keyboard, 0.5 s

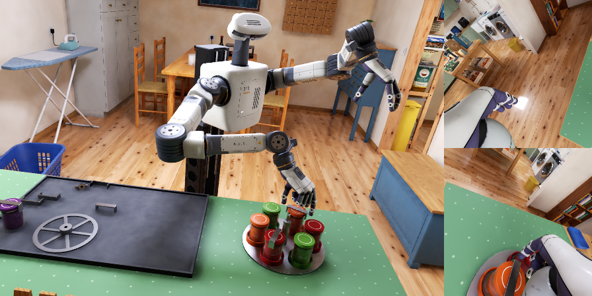R 295 585 881, 0 100 0, 82 0 -58, 53, tips 14 0 124, 15 93 126, 6 44 72, -10 40 63, -22 40 57. L 522 270 1040, 0 100 0, -75 0 66, 96, tips 15 12 123, 21 -106 124, 4 -106 125, -13 -107 122, -28 -104 102. Base. Camera 684, 4 42 91, 100 -9 0

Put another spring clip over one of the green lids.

R> a82 r49 w4 q4 x1 middle 0 0 1 ring 0 0 2 little 1 -1 1
